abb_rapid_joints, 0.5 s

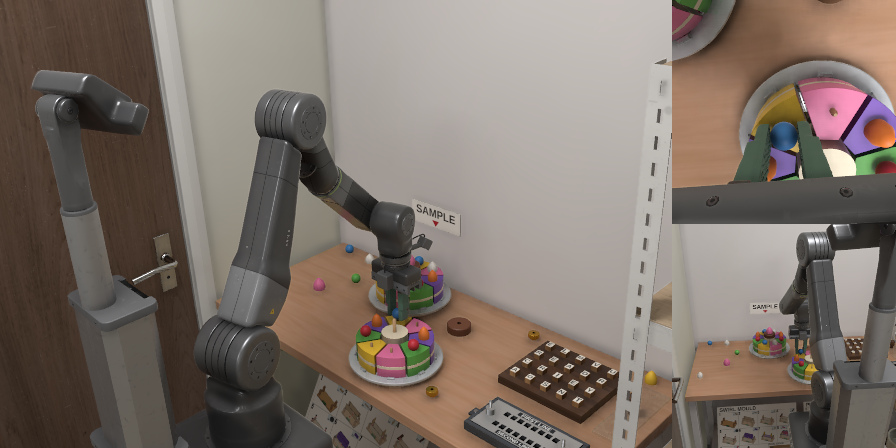R joints -13 35 98 0 47 12, 502 32 87, 0 0 -100, 0 -100 0, 24. Torso joints 493. Base. Camera -555 -1050 999, 58 70 -41, 75 -66 -7
MoveAbsJ [-12.6,35.3,97.7,-0.1,47.0,12.5], vmax, fine, tool0;
g_MoveTo 23.7;
Set_torso [493.2];
Set_base [0.0,0.0,0.0];

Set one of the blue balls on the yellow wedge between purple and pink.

MoveAbsJ [-12.6,36.4,98.1,-0.2,45.5,12.6], vmax, fine, tool0;
g_MoveTo 38.7;
